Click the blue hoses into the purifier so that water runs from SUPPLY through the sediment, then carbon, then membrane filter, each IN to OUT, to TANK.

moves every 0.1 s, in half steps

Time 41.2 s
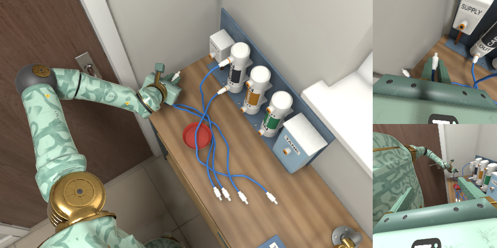C567 R522685229439506579579498562110e533720128 L476746393536559572583515446014e400670344

L503472500504538504500
L510474504504538504500
L520476511506538506500
L539478523506536506500
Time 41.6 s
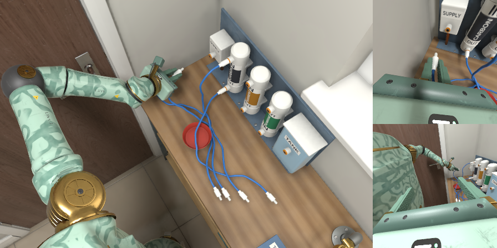C567 R522685229439506579579498561110e533720128 L479741394552558562565521427014e395666342

L557484536506534503500
L573496545504526501500
L576508548501516501500
L564516540501508501500
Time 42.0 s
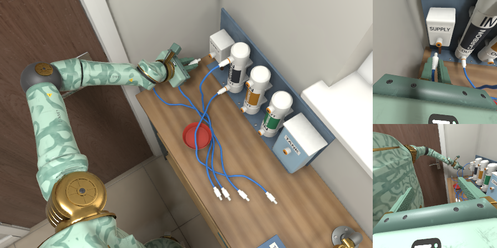C567 R522685229439506579579498561110e533720128 L493741404561558554551524417014e403671346

L546518527
L523512514
hold
hold
hold
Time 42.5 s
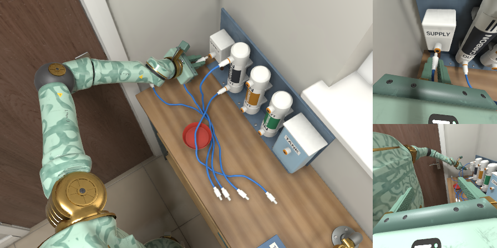C567 R522685229439506579579498561110e533720128 L498744406561558555551524417014e409675348

hold
L501500499
L506502500
L508502500
L509500503
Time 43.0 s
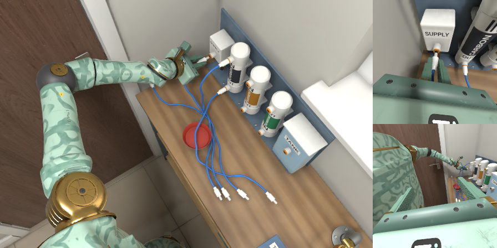C567 R522685229439506579579498561110e533720128 L499744406561558554551524417014e410675348

L509498505
L509498505
L507498504
hold
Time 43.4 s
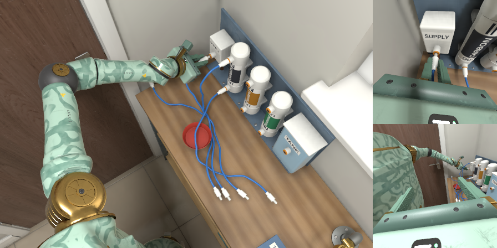C567 R522685229439506579579498562110e533720128 L500744407561558555551524417014e411676348

hold
L506502503
L507502504
hold
hold
